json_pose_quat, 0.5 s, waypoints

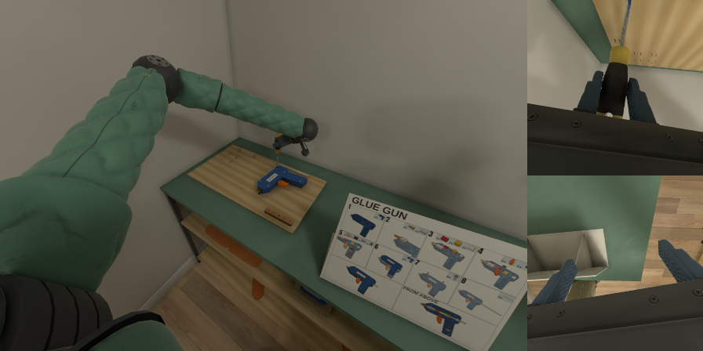R 645 -561 1167, 0 0 -100, 0 -100 0, 110. L 917 232 996, 43 62 -66, -82 57 0, 33. Base. Head 20 40. Camera 142 24 1480, 71 26 -65, 34 -94 -1
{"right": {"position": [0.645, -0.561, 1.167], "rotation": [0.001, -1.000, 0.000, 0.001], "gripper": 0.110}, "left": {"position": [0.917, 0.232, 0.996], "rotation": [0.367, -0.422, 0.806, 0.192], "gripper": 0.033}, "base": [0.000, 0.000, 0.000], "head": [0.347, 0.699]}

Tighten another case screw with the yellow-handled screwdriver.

{"right": {"position": [0.644, -0.560, 1.168], "rotation": [0.000, -1.000, 0.000, 0.001]}, "left": {"position": [0.918, 0.238, 1.009], "rotation": [0.358, -0.439, 0.799, 0.202], "gripper": 0.018}}
